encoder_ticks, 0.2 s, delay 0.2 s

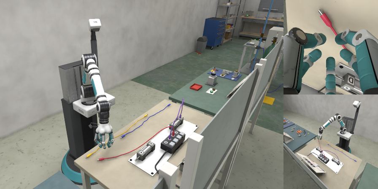R joints 27 21 102 -7 40 -81, 586 -287 98, 23 -21 -95, 51 85 -6, 36, tips 0 -26 146, 24 -8 146, 15 21 146, -16 21 146, -25 -7 146. Torso joints 558. Base. Camera 1399 -951 1009, -55 69 -46, 77 64 3
2351,2281,3209,1963,2502,1125,36,0,-26,146,24,-8,146,15,21,146,-16,21,146,-25,-7,146,558,0,0,2048

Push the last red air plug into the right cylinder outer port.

2377,2299,3213,1957,2481,1108,37,0,-27,146,24,-8,147,15,21,146,-16,22,146,-26,-8,146,558,0,0,2048
